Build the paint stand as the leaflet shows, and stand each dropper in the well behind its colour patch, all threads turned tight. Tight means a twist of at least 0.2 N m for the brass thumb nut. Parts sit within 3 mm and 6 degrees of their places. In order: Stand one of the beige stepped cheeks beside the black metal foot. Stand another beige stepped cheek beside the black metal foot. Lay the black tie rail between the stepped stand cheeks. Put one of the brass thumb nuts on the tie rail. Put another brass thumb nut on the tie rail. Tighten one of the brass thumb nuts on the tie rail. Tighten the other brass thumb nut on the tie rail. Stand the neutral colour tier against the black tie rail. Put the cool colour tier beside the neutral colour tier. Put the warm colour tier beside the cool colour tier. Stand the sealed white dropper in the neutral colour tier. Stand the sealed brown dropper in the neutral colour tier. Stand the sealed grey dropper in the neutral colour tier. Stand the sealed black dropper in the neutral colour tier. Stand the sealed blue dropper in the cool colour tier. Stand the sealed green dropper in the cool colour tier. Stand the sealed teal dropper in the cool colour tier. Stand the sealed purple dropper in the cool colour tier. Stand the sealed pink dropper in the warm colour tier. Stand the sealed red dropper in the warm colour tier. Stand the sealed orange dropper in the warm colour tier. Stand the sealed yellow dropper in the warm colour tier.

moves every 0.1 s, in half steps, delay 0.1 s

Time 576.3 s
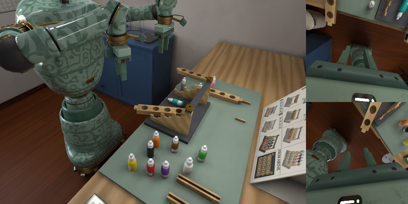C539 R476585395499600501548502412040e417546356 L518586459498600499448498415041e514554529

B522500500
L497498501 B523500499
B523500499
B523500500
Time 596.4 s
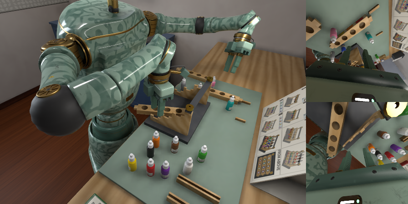C539 R510602367500600500551500414036e462552310 L590595428475589463516466407036e570567509

R509520551500440500500e549536524 L466502596522596450500
R511522552500442500500 L460508594521596460500
R512524550500442500500 L456512589522598469500
R510526547501444498500 L452518581520600477500
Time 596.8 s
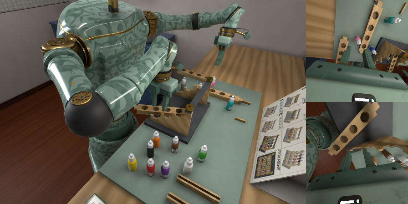C539 R512606376500600500580500440036e473559315 L584595445490598484452481414036e566564519

R509526545501448498500 L452522575517602484500
R509524538501454498500 L450528566511600491500
R506522533500462500500 L451532556508596496500
R503518524500474500500e517532518 L455538545504592499500
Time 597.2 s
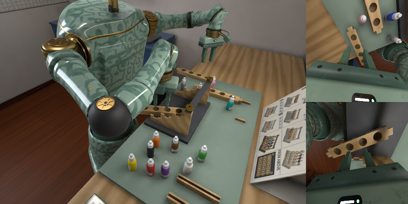C539 R514611385500600500596500473036e481566321 L575600461498600498406498465036e560565530

R502514513500484500500 L460540534502584501500
L469544524502576501500
R499502502 L476546518502568501500
L484544510502554501500
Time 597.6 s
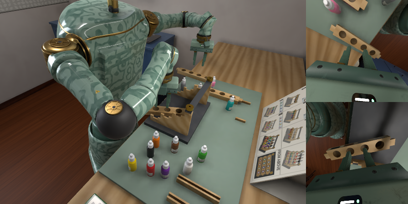C539 R515614388500600501599500487036e483571324 L567609469499600500405499532036e552566539

L492540506500540500500
L497532503500526500500
L497524501500516500500
L498514499500508500500
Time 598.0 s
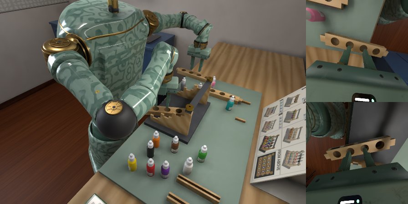C539 R515614389500600501599500487036e483571324 L565617470499600501417499556036e550567541

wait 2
L500498500
R500500500
R500508500500498500500
R502518501
